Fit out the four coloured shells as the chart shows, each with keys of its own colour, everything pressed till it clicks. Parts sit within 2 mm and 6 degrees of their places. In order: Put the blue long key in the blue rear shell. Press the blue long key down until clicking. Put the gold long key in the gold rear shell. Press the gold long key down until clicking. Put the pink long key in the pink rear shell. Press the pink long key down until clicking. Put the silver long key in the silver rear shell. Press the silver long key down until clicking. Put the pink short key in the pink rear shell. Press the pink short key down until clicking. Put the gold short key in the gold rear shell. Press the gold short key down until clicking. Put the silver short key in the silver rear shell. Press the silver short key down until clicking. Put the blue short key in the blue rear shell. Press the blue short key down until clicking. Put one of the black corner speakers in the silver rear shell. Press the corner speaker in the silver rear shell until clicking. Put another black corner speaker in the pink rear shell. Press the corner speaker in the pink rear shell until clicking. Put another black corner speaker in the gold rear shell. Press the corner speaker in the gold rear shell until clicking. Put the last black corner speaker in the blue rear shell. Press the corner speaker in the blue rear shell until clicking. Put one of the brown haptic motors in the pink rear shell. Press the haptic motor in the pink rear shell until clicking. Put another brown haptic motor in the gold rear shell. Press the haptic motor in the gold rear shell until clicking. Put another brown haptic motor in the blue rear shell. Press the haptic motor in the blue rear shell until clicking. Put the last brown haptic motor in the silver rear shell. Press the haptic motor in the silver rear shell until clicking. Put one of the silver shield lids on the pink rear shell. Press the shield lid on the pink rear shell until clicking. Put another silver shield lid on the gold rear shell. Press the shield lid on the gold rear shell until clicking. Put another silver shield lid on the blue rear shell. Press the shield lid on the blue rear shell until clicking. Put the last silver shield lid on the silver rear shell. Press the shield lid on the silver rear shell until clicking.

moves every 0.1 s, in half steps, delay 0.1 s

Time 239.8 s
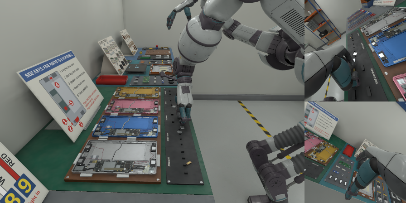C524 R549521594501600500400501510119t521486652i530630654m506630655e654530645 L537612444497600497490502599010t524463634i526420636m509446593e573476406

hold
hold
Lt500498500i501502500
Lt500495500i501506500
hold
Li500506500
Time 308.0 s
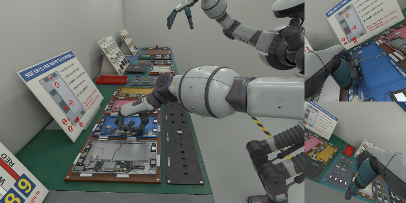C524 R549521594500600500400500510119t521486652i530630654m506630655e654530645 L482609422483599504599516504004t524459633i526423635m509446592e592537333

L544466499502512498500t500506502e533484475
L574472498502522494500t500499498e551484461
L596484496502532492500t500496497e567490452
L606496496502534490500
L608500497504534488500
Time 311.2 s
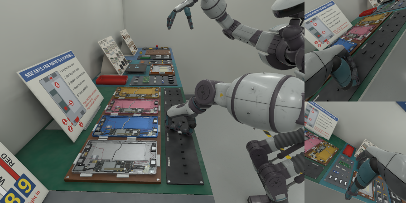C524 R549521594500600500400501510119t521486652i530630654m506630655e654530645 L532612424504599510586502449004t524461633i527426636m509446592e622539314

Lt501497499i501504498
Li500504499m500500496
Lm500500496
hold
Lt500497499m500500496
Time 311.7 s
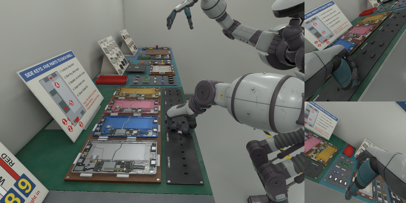C524 R549521594500600500400501510119t521486652i530630654m506630655e654530645 L533612424504599510586502449004t524461633i527426635m509447586e622539314

L500502500
L500492500
L500480498m500499498
L490466490500504500500
L479460477500510500500
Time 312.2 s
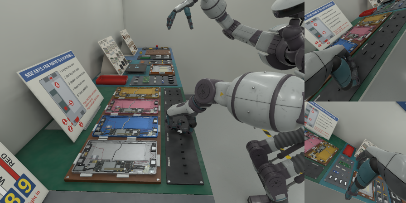C524 R549521594501600500400501510119t521486652i530630654m506630655e654530645 L532610424504599510586502449004t524461633i527426635m509446582e623539314

L463466463500520500500e500486500
L451478451500530500500e492486504
L441488441500536500500
L436492434500538500500
L432494430500538500500
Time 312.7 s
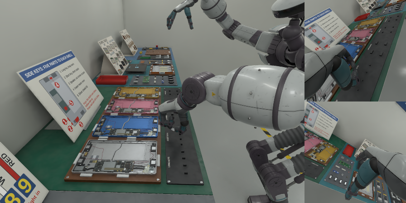C524 R549521594501600500400501510119t521486652i530630654m506630655e653530645 L523603413506599508574501432004t524461633i527426636m509446581e622537314

L432498428500536500500
L430500428500536500500
L430502426498536500500e439504533
L432502428498538500500e435502538
L434504430498538500500e431502544
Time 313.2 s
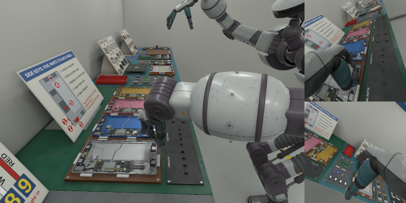C524 R549521594500600500400500510119t521486652i530630654m506630655e653530645 L505603395508599507547502412004t524461633i527426636m509446581e611538320

L437506437498536500500e427504550
L443510441498536500500e423508556
L449512449498538500500
L457516457496536500500
L471524469496526500500
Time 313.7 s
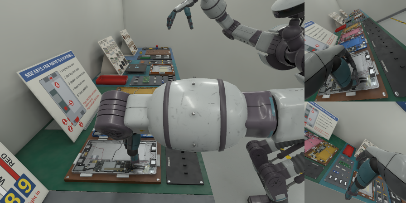C524 R549521594500600500400500510119t521486652i530630654m506630655e653530645 L489604379510599505515503401004t524461633i527426636m509446581e593540333

L482526482496514498500
L494518492
L498506498496502500500
hold
hold
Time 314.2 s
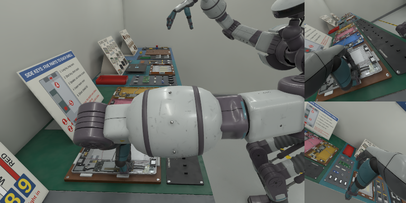C524 R549521594501600500400501510119t521486652i530630654m506630655e653530645 L484609374511599502502502400004t524461633i527426636m509446581e584543340

L500504500498498500500
L500506500
L500506498500498500500
Lt500497499m500499500
L500502500t500499500i500501500m500499500
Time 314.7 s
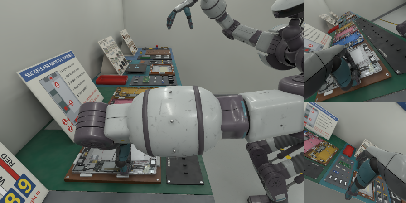C524 R549521594501600500400501510119t521486652i530630654m506630655e653530645 L484609374511599501503501400004t524461633i527426636m509446581e584543340

Lt500501500i500499500m500501500
Lm500501500
Lt500502500i500498500
Lt500504500i499495500m500500505
Lt500502500m500500508
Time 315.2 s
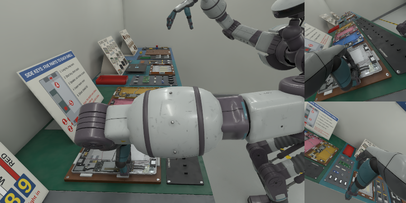C524 R549521594501600500400501510119t521486652i530630654m506630655e653530645 L484610374511599502503501400006t524462633i527425636m509446581e585544340

Lm500500508
Lt500499500m500500506
hold
Lm499500502
hold
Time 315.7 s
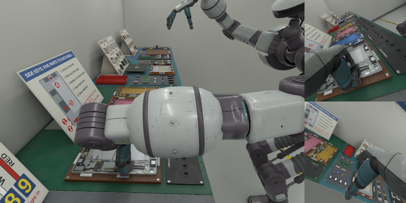C524 R549521594501600500400501510119t521486652i530630654m506630655e653530645 L484610374511599502503501400009t524463633i526421636m508446592e585543340

Lm500499501
hold
L500494498508500502500
L500490498516500506500
L502492502520498508500
L502496510518498508500
L504498520512500504500e512502490
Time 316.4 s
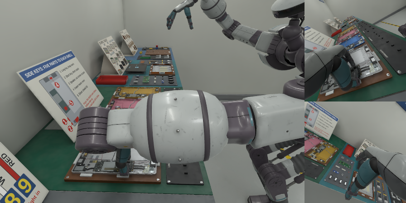C524 R549521594501600500400501510119t521486652i530630654m506630655e653530645 L484608374507599510503510401009t524463633i526421636m509445593e587545338

L501498530506500502500
L501500524
L502504510
L500508500
L500512498
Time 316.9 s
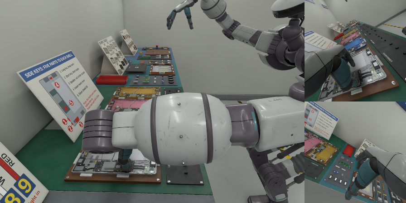C524 R549521594501600500400501510119t521486652i530630654m506630655e653530645 L485608380505599516503515401009t524463633i526421636m509445593e588546337

L500514500
L500514500
L500518500t500501502
L500520500
Lt501502503
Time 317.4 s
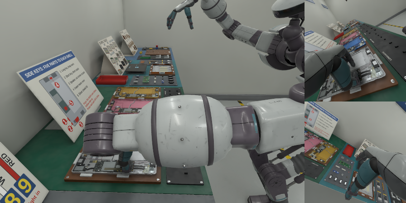C524 R549521594500600500400500510119t521486652i530630654m506630655e653530645 L485609379505599516504516401008t524462631i526421636m509445593e588547337

Lt501503503
hold
L500518502t501504504
L500514502
L500502502t500505504
L500484500t501507504i500498500
L500464500t500511504i499495499e500482498
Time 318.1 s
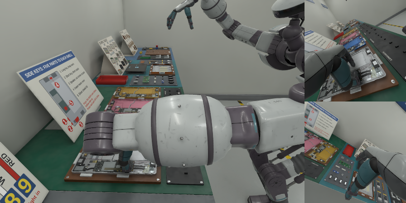C524 R549521594500600500400500510119t521486652i530630654m506630655e653530645 L484609379505599515503515401008t524462633i526421636m509445593e588547337

L502442500t500510501i499492500e502474496
L506420498t500507498i499490500e504464494
L510406496t499507501i498490504
L516400492t497508507i498492507
L526404489498500500500t496509513i497490514
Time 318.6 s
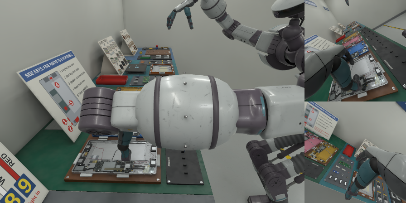C524 R549521594500600500400501510119t521486652i530630654m506630655e653530645 L485593379505599516503516401028t524476635i524409637m509445593e590539335

L540412481494500500500t498507513i498494512e539462471
L555422473492500500500e549464463
L569434466492500500500i500498503e559474455
L577448462492502498500t501501501e567488456
L579464460492502498500t501500500e571496456
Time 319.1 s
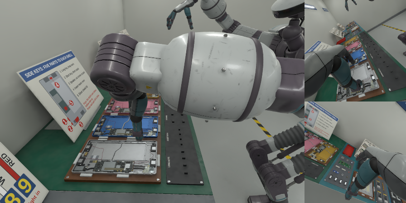C524 R549521594501600500400501510119t521486652i530630654m506630655e653530645 L497571373504599510504510401043t521486651i521399652m509445593e601531327

L577478462492500500500t500502500e569502458
L567488468492500500500e561502465
L551492477494500498500
L526498489496500498500
L508502496
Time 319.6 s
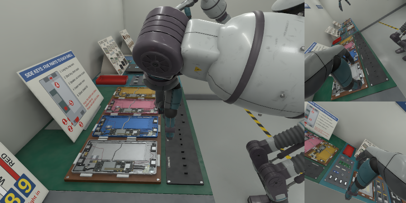C524 R549521594500600500400500510119t521486652i530630654m506630655e653530645 L515565364503600502504502400046t521487652i521397653m509445593e618531317

hold
hold
hold
hold
hold
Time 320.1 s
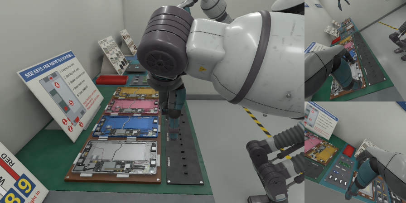C524 R549521594501600500400501510119t521486652i530630654m506630655e653530645 L517565363503600502504501400046t521488652i521397653m509445593e619531316

hold
hold
hold
hold
hold
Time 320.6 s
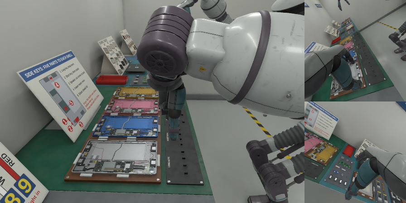C524 R549521594501600500400501510119t521486652i530630654m506630655e653530645 L517565363504600502504501400046t521488652i521397653m509445593e619531316

done
